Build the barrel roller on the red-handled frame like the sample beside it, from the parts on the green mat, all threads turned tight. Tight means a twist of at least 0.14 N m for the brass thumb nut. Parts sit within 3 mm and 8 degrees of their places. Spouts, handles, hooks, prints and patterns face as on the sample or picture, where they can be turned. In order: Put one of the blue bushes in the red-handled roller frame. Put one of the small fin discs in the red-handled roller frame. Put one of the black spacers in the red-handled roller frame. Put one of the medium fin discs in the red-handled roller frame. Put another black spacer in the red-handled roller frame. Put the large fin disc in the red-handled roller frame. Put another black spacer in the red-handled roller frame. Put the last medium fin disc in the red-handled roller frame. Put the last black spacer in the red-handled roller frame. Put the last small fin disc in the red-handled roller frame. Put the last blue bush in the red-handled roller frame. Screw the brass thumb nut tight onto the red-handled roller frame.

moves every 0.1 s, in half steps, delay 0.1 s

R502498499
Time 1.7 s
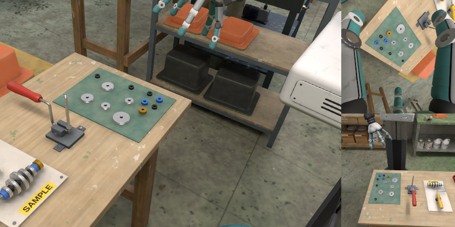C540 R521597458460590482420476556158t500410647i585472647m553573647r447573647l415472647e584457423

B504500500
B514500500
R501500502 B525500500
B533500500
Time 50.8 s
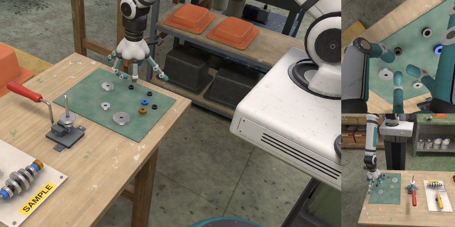C540 R485665488500600500461500408029t500477633i611464631m513518633r487518633l387464629e534522450

R504506498500498500500
hold
hold
R503508501
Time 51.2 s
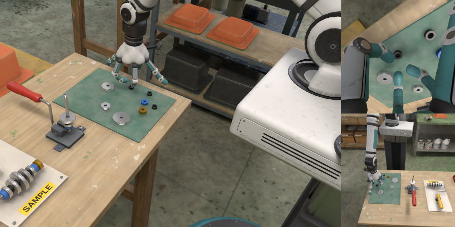C540 R485668488500600500463500407029t500477633i611464631m513518633r487518633l387464629e534524450

R503520501
R503532501
R500536500
R502530499
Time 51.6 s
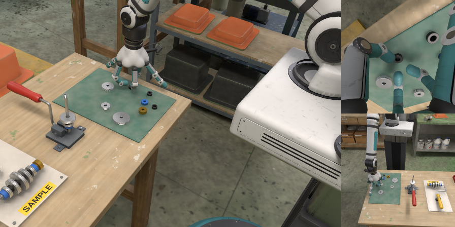C540 R485672488500600500463500407029t500477633i611464631m513518633r487518633l387464629e532527451

R502518499
R503508501
hold
hold
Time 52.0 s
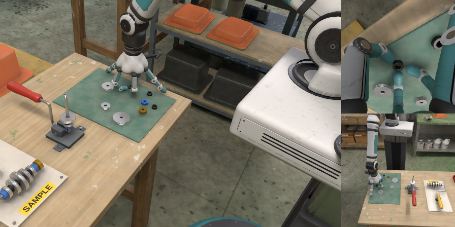C540 R484677488500600500463500407029t500478633i611464631m513518633r487518633l387464629e531531452

Rt500503500i502499498m498497500r502497500
R503500501500502500500t500505500m497496500r503496500
Rm497496500r503496500
Rt500505500m497496500r503496500
R502500499500502500500t500505500m497496500r503496500
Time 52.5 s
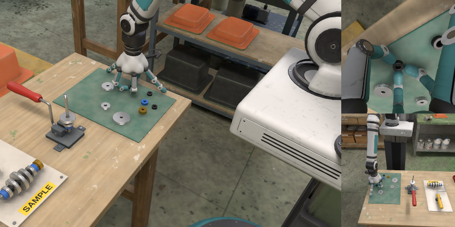C540 R484677488500600500462500408021t500482632i611464631m511515633r489515633l387464629e531531452

Rt500505500m497496500r503496500
Rt500500499m499499499r500499499
R503500501500502500500t500502498i501500499m498498498r501498498l502500502
R503490501t500504496i498501502m497497496r502497496l506502505
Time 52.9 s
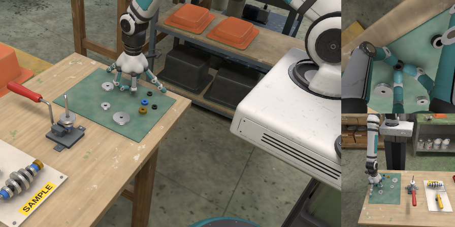C540 R484677488500600500461500408016t500485633i611464631m510513633r491513633l387464629e531531452

R502474499i495502505m497496497r503496497
R498450492501502502500i493502506l506502505
R493432481t500505497i493502506l506502505
R482420466500504500500i494502504l506502505
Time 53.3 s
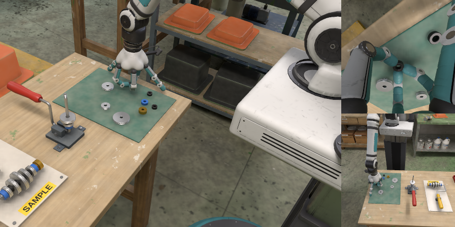C540 R484672488500600500460500409015t500485632i606465635m509513632r491512632l393465634e532527451

R475420450499506498500l506502504
R466424436i496501502m497496497l506502504
R462430432500504500500i494502504l507502504
R459438426500506500500i493502504l507502504
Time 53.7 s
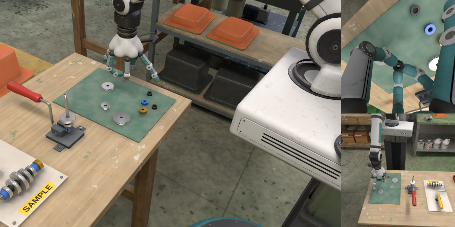C540 R479655478500600500457500410015t500485632i600467640m509513632r491512632l400468639e535515442

R460444422500506500500l507502504
R457450421498506501500l506502503
R457454421498506501500i497501501l505502502
R456458419500506500500i497501501
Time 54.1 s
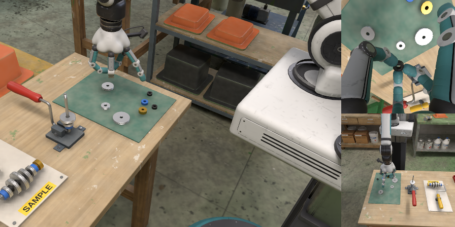C540 R469643461500600501453500412015t500485632i593469643m509513632r491512632l408470644e535508431

R454460415500504500500i497501501
R454466413498504501500
R454472413498506501500
R456478419498506501500
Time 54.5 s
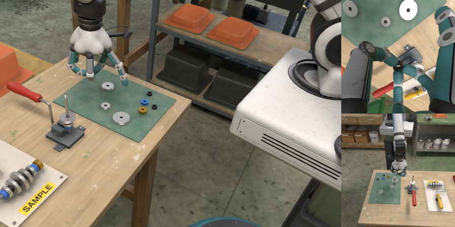C540 R459635443500600501450501414015t500485632i590471645m509513632r491512632l411471645e533506421

R459482426500506500500
R467488438500506500500
R475494450498504501500
R485496467498504501500
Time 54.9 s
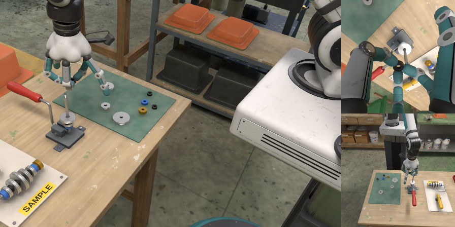C540 R450632426500600501446501416015t500485632i589471645m509513632r491512632l411471645e530507413

R492496482
R498498492
hold
hold
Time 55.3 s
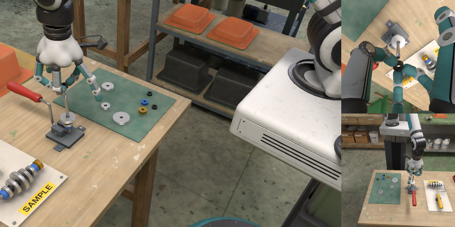C540 R447631421500600500444500417015t500485632i589471645m509513632r491512632l411471645e529508411

hold
Rr504497498
R503502501
R503512501
R503518501
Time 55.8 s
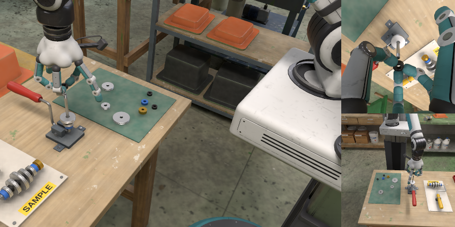C540 R447632421500600500444500417015t500485632i589471645m509513632r491513632l411471645e529508411

R503520501
R503516501
R503512501
R504516500
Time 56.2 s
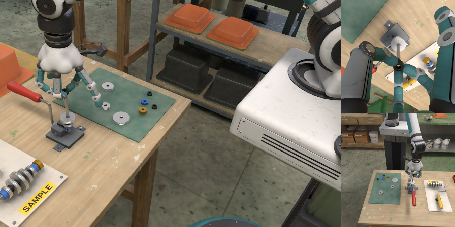C540 R447636421500600500444500417015t500485632i589471645m509513632r491513633l411471645e527511411

R503528501
R503542501
R502550499
R504554498
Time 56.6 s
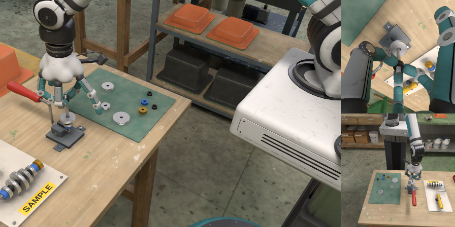C540 R447644421500600500444500417015t500485632i589471645m509513632r491513633l411471645e524514412

R503554501
R503544501
R503530501
R504514500
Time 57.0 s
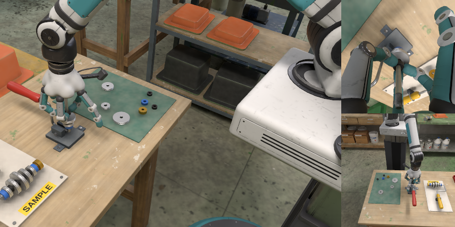C540 R447655421500600500444500417015t500485632i589471645m509513632r491513633l411471645e520520412

R503504501
hold
hold
hold
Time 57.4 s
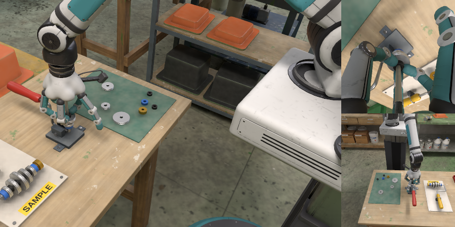C540 R447656421500600500444500417015t500485632i589471645m509513632r492513633l411471645e519522412

R504498500500502500500t500502499m498498498r502498498
Rt500499500m500499500r500499500
Rm500501500r500501500
R502498499500502500500m501501500r499501500
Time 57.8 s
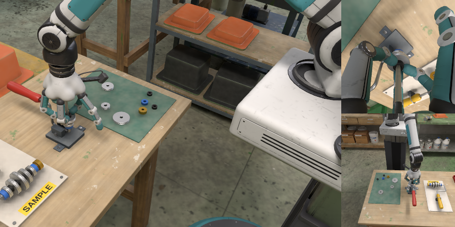C540 R447656421500600500443500418016t500484633i589471645m510513633r491513633l411471645e519522412

Rt500499500
Ri502500499m501501500r499502500l498499499
R503498501500502500500t500495500i503499499m503505500r497505500l497499499
R503496501t500490500i511496494m505508500r494509500l487496493
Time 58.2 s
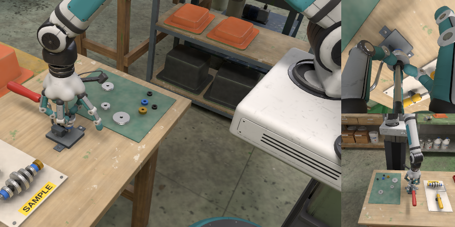C540 R447656421500600500442500418019t500483632i590471644m511514632r490514632l410471644e519522412

R503484501t500488500i513496492m506509500r493509500l484495491
R503466501t500489500i513496492m507509501r493509500l485495490
R503438501t500490505i512496491m507509506r493508505l489496491
R504416500500502500500t500491507i509497493m506508508r494508508l495498496
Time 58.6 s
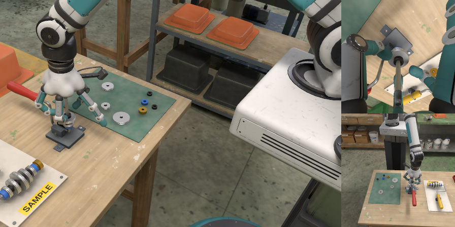C540 R447652421500600500442500419044t500470633i604466636m518524633r483524632l394466635e520520412

R508408503500508500500i506498494
R516418510500514500500i504499496
R537448527500522500500t500499501l496499496
R559480543500528500500l497499497
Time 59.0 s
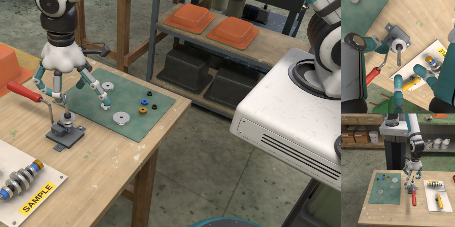C540 R449634423500600500436500423060t500462640i612464630m523531640r478531640l390464632e528509412

R575514553500532500500
R581540557500532500500
R581560555500532500500
R574568552500532500500
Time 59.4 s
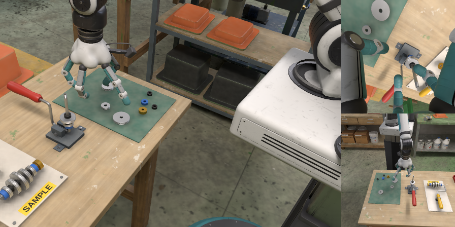C540 R464639434500600500420500440061t500462640i612463629m523531641r478531640l388464630e534504417

R567578546500532500500
R559582541500532500500
R546578532500532500500
R534568522500530500500
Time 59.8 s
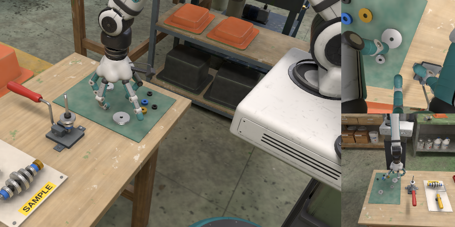C540 R478656444500600500408500461061t500462640i612463629m523531641r478531640l388464629e532508424

R519548513502524499500
R509530505502518499500
R504512500500510500500
R503502501
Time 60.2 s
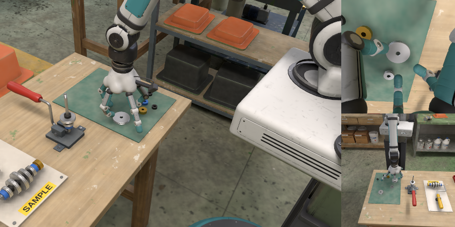C540 R481666446500600500403500477061t500462640i612463629m523531641r478531640l388464629e528514428

hold
hold
R503508501
R503520501
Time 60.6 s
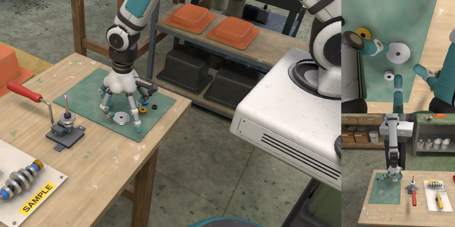C540 R481666446500600500403500478061t500462640i612463629m523531641r478531640l388464629e528515428

R503530501
R502534499
R502530499
R503522501
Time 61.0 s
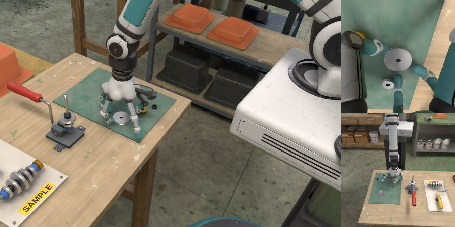C540 R481673446500600500403500478061t500462640i612463629m523531641r478531640l388464629e525519430

R503516501
R504512500
R504512500t500500501
Rm500501501r499501501
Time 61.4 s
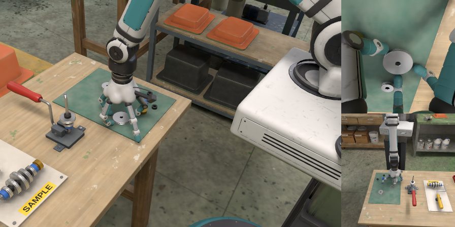C540 R481675446500600500403500478060t500462639i612463629m523530640r478531640l388464629e524521430

R504512500
hold
Rt500502499m498499498r501499498
Rt500506494m497496494r503496494
Rm496496494
R502508499501498502500m497496495r503496495
